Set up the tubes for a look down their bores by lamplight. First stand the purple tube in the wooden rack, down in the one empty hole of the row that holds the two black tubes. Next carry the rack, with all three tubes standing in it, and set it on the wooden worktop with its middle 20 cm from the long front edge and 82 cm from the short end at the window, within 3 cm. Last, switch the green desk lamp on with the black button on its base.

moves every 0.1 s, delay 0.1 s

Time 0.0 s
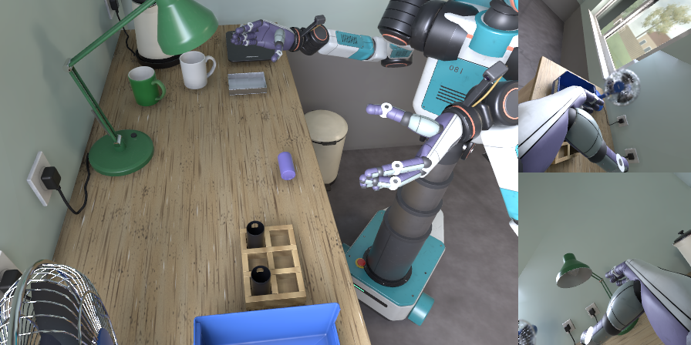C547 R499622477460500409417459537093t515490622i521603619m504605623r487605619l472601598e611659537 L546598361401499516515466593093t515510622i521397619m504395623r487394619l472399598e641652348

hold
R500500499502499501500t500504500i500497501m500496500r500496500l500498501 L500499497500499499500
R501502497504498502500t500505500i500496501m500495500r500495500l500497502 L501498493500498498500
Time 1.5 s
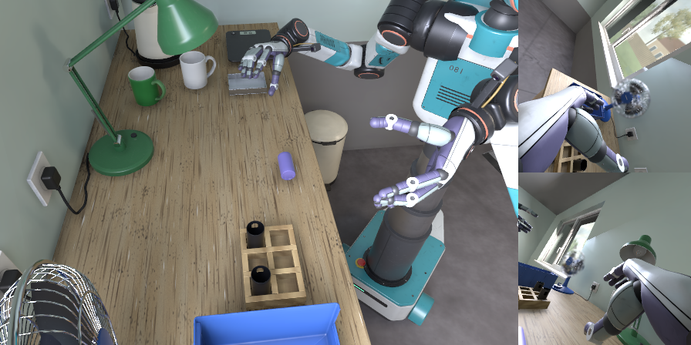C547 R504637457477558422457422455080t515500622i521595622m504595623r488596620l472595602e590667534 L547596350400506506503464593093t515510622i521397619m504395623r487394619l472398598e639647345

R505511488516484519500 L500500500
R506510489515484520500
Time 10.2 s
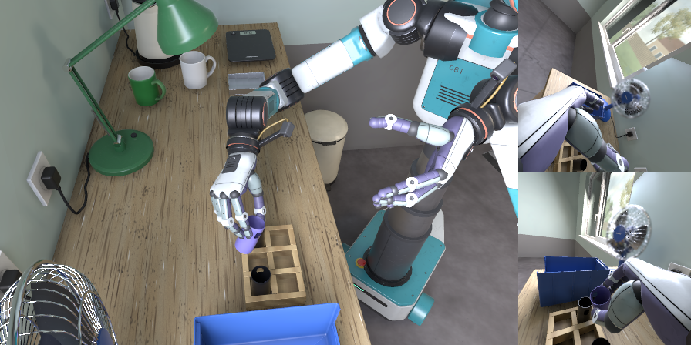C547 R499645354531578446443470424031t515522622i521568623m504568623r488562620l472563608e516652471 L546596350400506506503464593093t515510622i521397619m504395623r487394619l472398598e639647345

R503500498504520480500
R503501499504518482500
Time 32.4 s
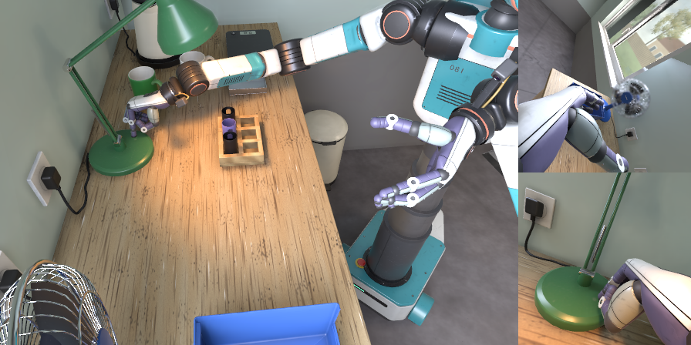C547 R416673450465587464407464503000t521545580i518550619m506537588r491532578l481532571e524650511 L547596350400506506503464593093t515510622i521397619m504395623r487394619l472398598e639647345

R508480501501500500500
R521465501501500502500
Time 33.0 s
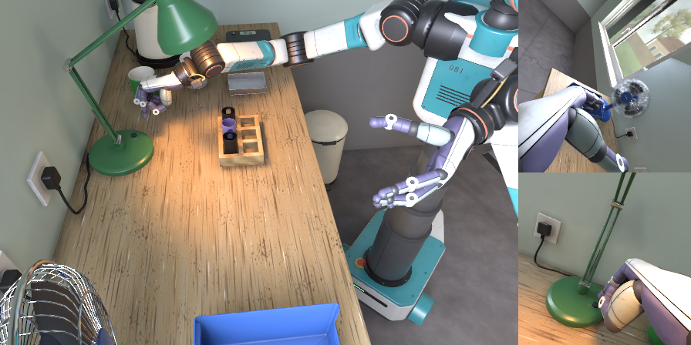C547 R429657451462587467408460501000t521545580i518550619m506537588r491532578l481532571e529649520 L546596350400506506503464593093t515510622i521397619m504395623r487394619l472398598e639647345

R540469502503499503500
R527478501502499502500
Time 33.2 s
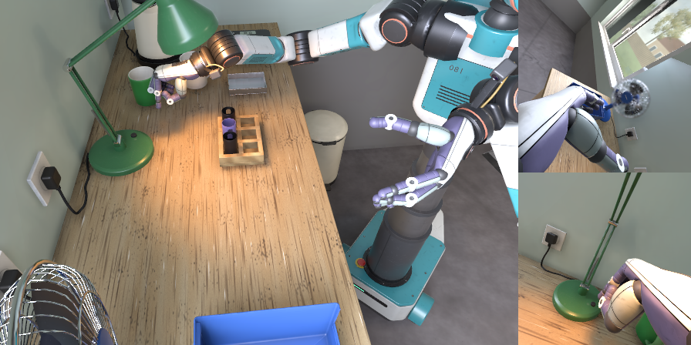C547 R439649452459586469410457499000t521545580i518550619m506537588r491532578l481532571e533650524 L546596350400506506503464593093t515510622i521397619m504395623r487394619l472399598e639647345

R515488501501500501500
R506495500
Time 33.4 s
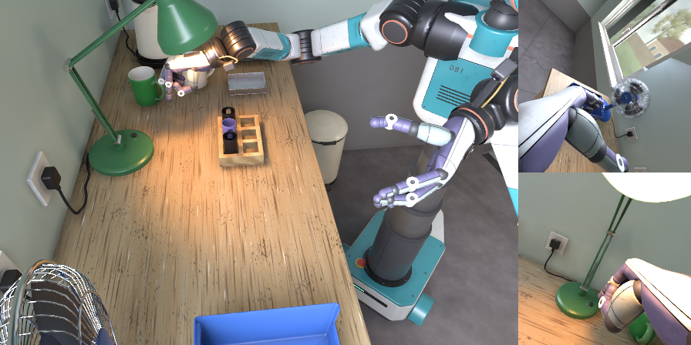C547 R446644453458585470411455498000t521545580i518550619m506537588r491532578l481532571e535650526 L546596350400506506503464593093t515510622i521397619m504395623r487394619l472398598e639647345

hold
R500499500
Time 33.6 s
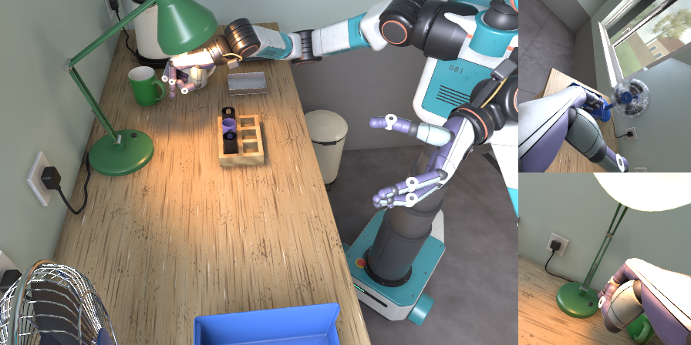C547 R447642453457585470411455498000t521545580i518550619m506537588r491532578l481532571e536650526 L546596350400506506503464593093t515510622i521397619m504395623r487394619l472398598e639647345

hold
Rt499500502i500503501
Rt498497516i499516504m499505510r500501503l500500501
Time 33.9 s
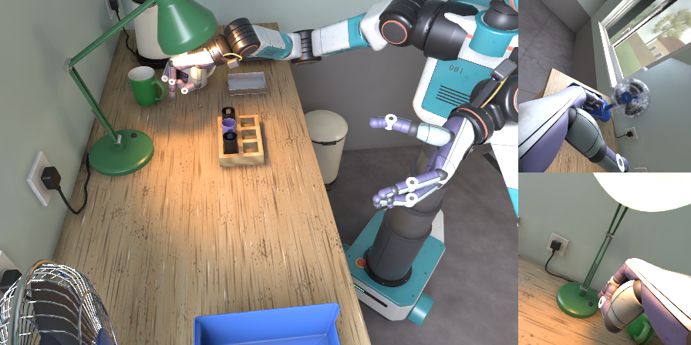C547 R447642453457585470411455498000t521545580i518550619m506537588r491532578l481532571e535650526 L546596350400506506503464593093t515510622i521397619m504395623r487394619l472398598e639647345

Rt496479535i498533503m498520525r498511526l499502512
Rt495458539i501541501m498552534r496534541l494524531
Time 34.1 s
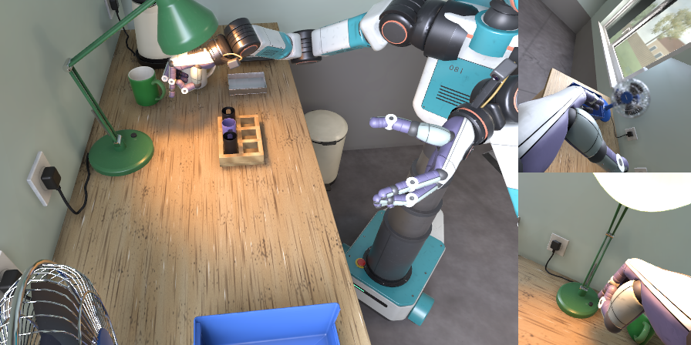C547 R447642453457586470411455498000t521545583i517554621m506537590r491532579l481532571e535650526 L546596350400506506503464593093t515510622i521397619m504395623r487394619l472398598e639647345

Rt495448526i504537497m499560525r496561538l490552531
Rt497463510i505524496m500547511r498562518l492564515
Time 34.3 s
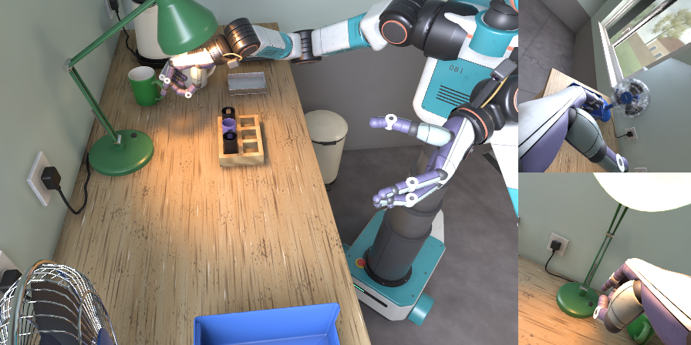C547 R447642453458586470411455498042t517520618i517586623m504568619r489550611l477542593e535650526 L546596350400506506503464593093t515510622i521397619m504395623r487394619l472398598e639647345

Rt499479501i503512497m500525501r500543502l496543501
Rr501520497l500523494
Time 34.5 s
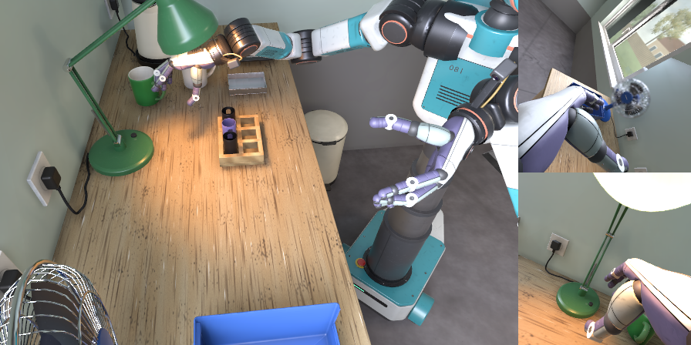C547 R447642453458586470411455498090t515495622i520601620m504599624r487593622l471586604e535650526 L546596350400506506503464593093t515510622i521397619m504395623r487394619l472399598e639647345

Rm500504499l501509496
Rr500503499
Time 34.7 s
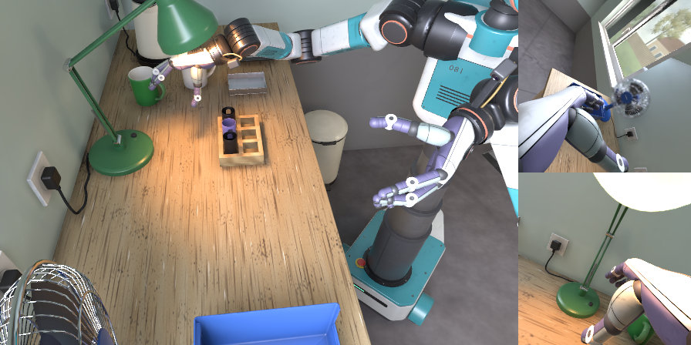C547 R447642453458586470411455498093t515491622i521603619m504604624r488603620l471596601e535650526 L546596350400506506503464593093t515510622i521397619m504395623r487394619l472398598e639647345

hold
Rl500501499
